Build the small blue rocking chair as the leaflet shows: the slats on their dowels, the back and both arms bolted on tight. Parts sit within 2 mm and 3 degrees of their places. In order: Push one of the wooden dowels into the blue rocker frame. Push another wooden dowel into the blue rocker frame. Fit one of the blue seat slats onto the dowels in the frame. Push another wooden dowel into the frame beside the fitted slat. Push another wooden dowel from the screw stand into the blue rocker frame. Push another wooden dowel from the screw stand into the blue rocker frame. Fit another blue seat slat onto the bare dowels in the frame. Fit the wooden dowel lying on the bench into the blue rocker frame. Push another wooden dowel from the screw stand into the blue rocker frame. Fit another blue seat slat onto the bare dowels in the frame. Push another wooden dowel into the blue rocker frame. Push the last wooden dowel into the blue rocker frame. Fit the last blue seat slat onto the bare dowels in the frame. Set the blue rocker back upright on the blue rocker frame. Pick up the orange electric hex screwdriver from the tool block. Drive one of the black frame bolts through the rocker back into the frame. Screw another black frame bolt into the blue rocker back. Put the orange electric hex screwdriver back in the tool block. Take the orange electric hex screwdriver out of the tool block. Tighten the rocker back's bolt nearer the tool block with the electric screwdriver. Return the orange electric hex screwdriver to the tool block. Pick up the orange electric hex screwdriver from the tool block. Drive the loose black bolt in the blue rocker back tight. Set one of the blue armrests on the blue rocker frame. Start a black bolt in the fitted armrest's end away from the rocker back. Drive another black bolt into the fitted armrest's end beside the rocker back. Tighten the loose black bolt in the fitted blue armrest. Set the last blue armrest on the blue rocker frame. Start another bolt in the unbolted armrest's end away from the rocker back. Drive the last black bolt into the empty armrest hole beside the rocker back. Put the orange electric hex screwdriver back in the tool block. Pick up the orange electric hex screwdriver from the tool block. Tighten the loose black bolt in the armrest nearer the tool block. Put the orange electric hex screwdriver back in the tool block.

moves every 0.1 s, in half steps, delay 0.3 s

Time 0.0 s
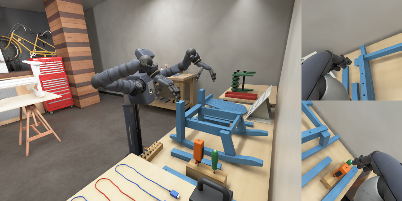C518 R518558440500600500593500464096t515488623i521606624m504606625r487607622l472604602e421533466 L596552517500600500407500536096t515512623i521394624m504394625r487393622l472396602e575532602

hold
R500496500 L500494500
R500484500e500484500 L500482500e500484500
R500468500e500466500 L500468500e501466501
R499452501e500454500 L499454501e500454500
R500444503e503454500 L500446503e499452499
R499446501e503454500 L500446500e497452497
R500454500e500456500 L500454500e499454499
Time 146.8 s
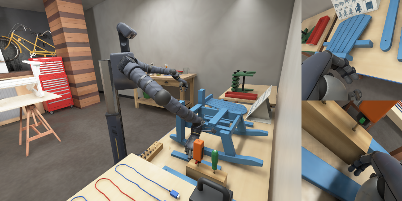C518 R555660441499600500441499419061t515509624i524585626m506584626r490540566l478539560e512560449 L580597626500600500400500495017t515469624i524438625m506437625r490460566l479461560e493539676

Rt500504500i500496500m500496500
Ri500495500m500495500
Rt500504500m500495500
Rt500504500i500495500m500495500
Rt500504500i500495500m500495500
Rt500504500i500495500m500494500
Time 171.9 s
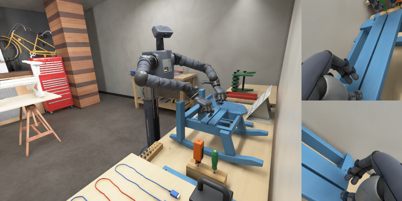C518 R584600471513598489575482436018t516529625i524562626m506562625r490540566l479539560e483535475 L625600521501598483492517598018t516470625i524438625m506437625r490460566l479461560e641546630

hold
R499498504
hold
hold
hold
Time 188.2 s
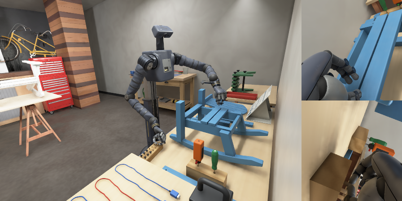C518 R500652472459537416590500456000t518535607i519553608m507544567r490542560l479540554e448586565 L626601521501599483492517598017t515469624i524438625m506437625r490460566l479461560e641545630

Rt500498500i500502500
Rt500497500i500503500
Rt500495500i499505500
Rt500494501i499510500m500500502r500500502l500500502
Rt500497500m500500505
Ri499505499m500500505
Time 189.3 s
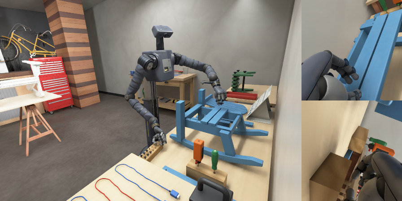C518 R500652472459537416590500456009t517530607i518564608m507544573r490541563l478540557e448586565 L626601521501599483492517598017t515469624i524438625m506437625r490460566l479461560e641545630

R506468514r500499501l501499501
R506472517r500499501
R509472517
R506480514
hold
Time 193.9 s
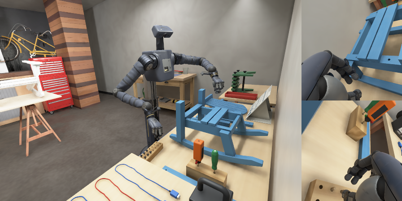C518 R500637475495600494559498419017t515531625i524562625m506563625r490540566l479539559e427569546 L637588557501599483492517598017t515469624i524438625m506437625r490460566l479461560e640530667

R500506500501500499500
hold
hold
R501518501
R503534500
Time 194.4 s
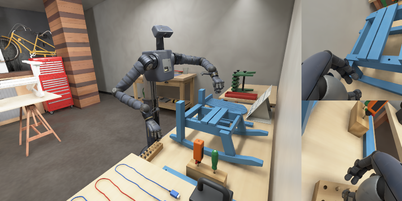C518 R500640475500600500556500417017t515531625i524562625m506563625r490540566l479539559e427569544 L637588557501599483492517598017t515469624i524438625m506437625r490460566l479461560e640530667

R503542500
R501538501
R500532500
R500526500
R500516500
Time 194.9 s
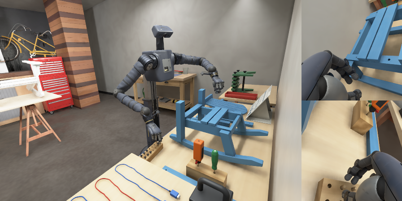C518 R500648475500600500556500417017t515531625i524562625m506563625r490540566l479539559e430572544 L637588557501599483492517598017t515469624i524438625m506437625r490460566l479461560e640530667

hold
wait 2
Rt500506500i500495500m500495500
hold
Rt500506500i500494500m500495500
Rt500506500i500494500m500495500
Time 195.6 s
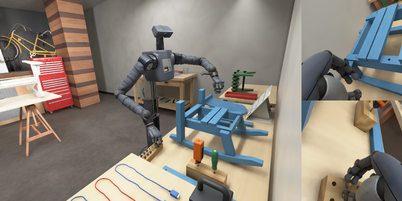C518 R500652475500600500557500418017t515531625i524562625m506563625r490540566l479539559e431574545 L637588557501599483492517598017t515469624i524438625m506437625r490460566l479461560e640530667

Rt500505500i500494500m500495500
Rt500505500i500494500m500495500
R500492500t500503499i499498499m500499499
R500478500t500503499i499499499r500500499l500500499
R500466500i499499499m500500499
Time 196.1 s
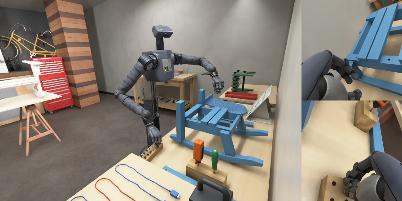C518 R500652475500600500556500417000t515539625i524554626m506555626r490540566l479539559e431573545 L637588557501599483492517598017t515469624i524438625m506437625r490460566l479461560e640530667

R500460500i500501499r500500498
R507452499i501503500l500500499e483480486
R521440496500496500500e484478473
R541428493500490500500e493480459
R559422489500484500500e503484443
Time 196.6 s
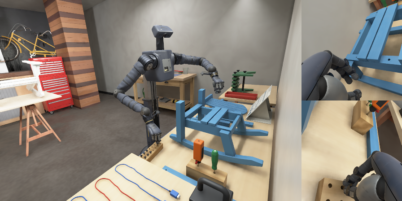C518 R500644475500600500556500417000t515539625i523550625m506555625r490540564l479539558e428570543 L637588557501599483492517598017t515469624i524438625m506437625r490460566l479461560e640530667

R571420486500480500500
R574420486500480500500
R575418484501480499500
R574418486501482499500
R574418486500482500500
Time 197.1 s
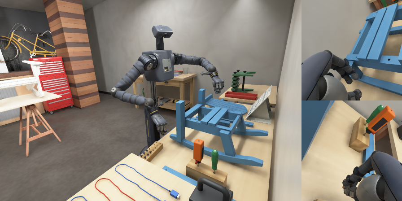C518 R514625473500600500566500425000t515539625i523550625m506556625r490540564l478539558e429566528 L637588557501599483492517598017t515469624i524438625m506437625r490460566l479461560e640530667

R574418486500480500500
R574418486500480500500
R574420486501480499500
R578426493501480499500
R583436507500480500500
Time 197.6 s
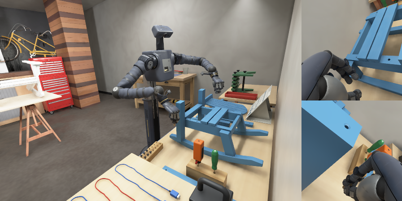C518 R534603469500600500578500438000t515539625i523550625m506556625r490540564l478539558e440561507 L637588557501599483492517598017t515469624i524438625m506437625r490460566l479461560e640530667

R591454528500480500500
R593474545500480497500
R592490558500480497500
R591498565500480500500
R591500565500480500500
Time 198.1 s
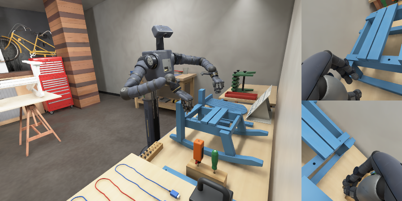C518 R556587471499600500588501453000t515539625i523550625m506556625r490540564l478539558e461564494 L637588557501599483492517598017t515469624i524438625m506437625r490460566l479461560e640530667

R591500565500480497500
R589500564500482497500
R589498564500482500500
R585504568500480500500
R579512573500480500500
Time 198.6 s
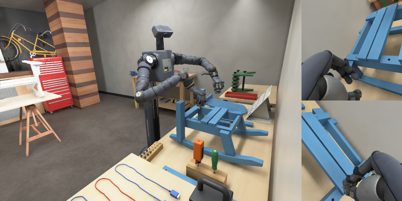C518 R580587488500600500595500470000t515539625i523550625m506556625r490540564l478539558e486571494 L637588557501599483492517598017t515469624i524438625m506437625r490460566l479461560e640530667

R571522579501480499500
R562530585500480497500
R554536588499482499500
R551538588500482500500
R551540588501482499500
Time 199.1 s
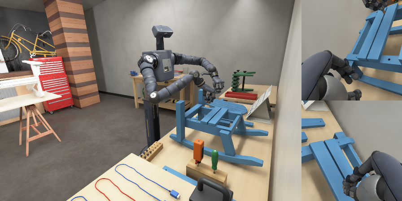C518 R601590507500600500599500488000t515539625i523550626m506556625r490540564l478539558e506575500 L637588557501599483492517598017t515469624i524438625m506437625r490460566l479461560e640530667

R550540586501482499500
R537542568500484500500
R521544538
R507536513
R499518501
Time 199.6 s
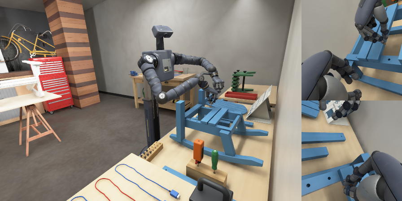C518 R615601530500600500600500505000t515539625i523550626m506556625r490540564l478539558e518578510 L637588557501599483492517598017t515469624i524438625m506437625r490460566l479461560e640530667

R499504499
hold
hold
R500502500
R500506500
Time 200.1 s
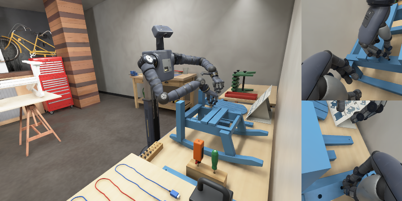C518 R616607533500600500600500507000t515539625i523550626m506556625r490540564l478539558e518580512 L637588557501599483492517598017t515469624i524438625m506437625r490460566l479461560e640530667

R499508501
R499508501
R500506500
R500506500
R499504499
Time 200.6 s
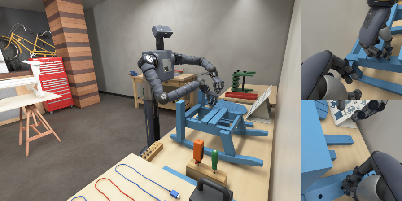C518 R616608533500600500600500507000t515539625i523550626m506556625r490540564l478539558e517580512 L637588557501599483492517598017t515469624i524438625m506437625r490460566l479461560e640530667

R499504499
hold
hold
hold
Rt501502499i500502500
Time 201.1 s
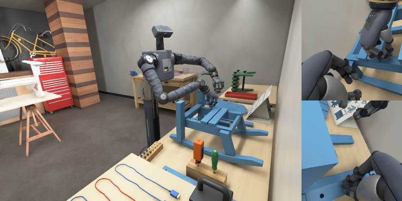C518 R616609533500600500600500507000t515539625i523550626m506555625r490540564l478539558e517580513 L637588557501599483492517598017t515469624i524438625m506437625r490460566l479461560e640530667

Rt499500500i500501500m500499500
Rt500498500i500502501m500502500
Rt500497500i500505501m500503500
Rt500496500m500505500
Rt500493500i501515502m500508500r500500501
Ri501517500m500507500l500500501
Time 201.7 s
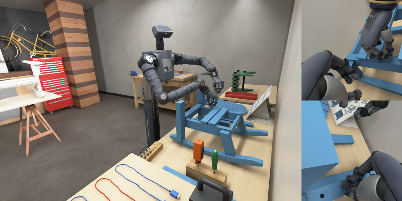C518 R616609533500600500600500507001t515538625i523550626m506557625r490540564l478539558e517580513 L637588557501599483492517598017t515469624i524438625m506437625r490460566l479461560e640530667

Ri501518498m500503500r500500502
Ri501510498m500499500l500500502
Ri500500499
R500490500500498500500i500495500l501500501
R500474500
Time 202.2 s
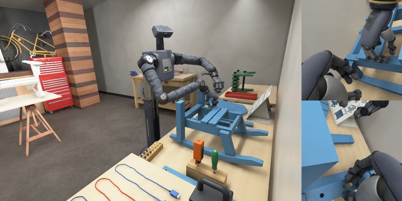C518 R616609533500600500600500507020t515531625i524567625m506564625r490540565l478539559e517580513 L637588557501599483492517598017t515469624i524438625m506437625r490460566l479461560e640530667

R504468501499492499500
R510478504500482500500
R516490504500474500500
R518494504500472500500
R516498504501474499500
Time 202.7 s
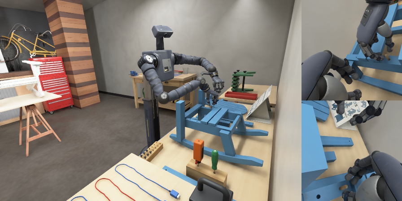C518 R617604533500600500599500514017t515531625i524563625m506562625r490540566l479539560e519578511 L637588557501599483492517598017t515469624i524438625m506437625r490460566l479461560e640530667

R511502503501480499500
R504506501500490500500
R501510501500496500500
R500516503
R500524500
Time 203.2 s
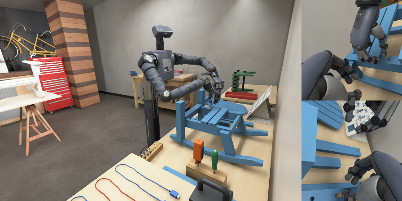C518 R621604534500600500595500532017t515531625i524563625m506562625r490540566l479539560e523575509 L637588557501599483492517598017t515469624i524438625m506437625r490460566l479461560e640530667

R499526499
R499532499t501501499
R500540500
R500546500
R499552499t501502500
